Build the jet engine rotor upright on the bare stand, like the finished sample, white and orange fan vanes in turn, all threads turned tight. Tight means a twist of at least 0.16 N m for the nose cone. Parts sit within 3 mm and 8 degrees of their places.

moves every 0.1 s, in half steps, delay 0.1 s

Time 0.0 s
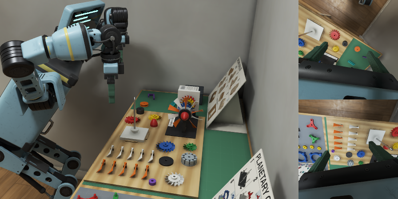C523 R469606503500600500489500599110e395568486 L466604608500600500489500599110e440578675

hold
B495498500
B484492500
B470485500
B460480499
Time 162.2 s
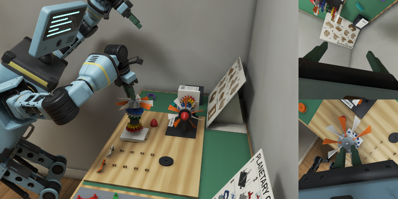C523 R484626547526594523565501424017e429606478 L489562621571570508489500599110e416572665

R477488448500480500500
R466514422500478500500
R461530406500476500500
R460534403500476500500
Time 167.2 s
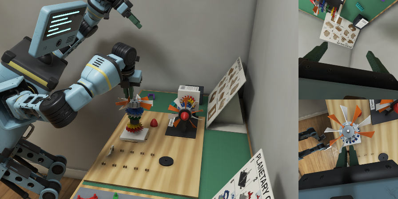C523 R483622540506594533598501480008e428608476 L489562621571570508489500599110e416572665

R516514531
R505526512
R502520501
hold
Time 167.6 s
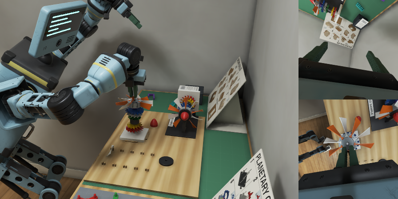C523 R486625546506594533598500480008e432608482 L489562620571570508489500599110e416572665

hold
hold
hold
R498504499499504497500
R497506501500506496500
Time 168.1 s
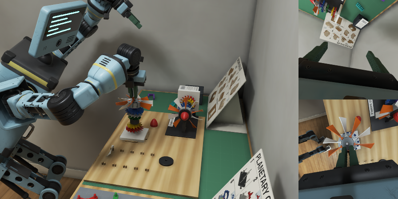C523 R486626546507594533598500480008e432608481 L489562620571570508489500599110e416572665

R497508501
R498510499
R501510498500502500500
R500510500
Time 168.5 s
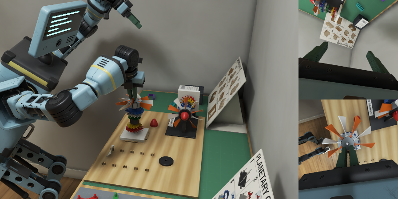C523 R486627546510594534597498477008e431609480 L489562620571570508489500599110e416572665

R500500500500500500500
R503500499
hold
hold
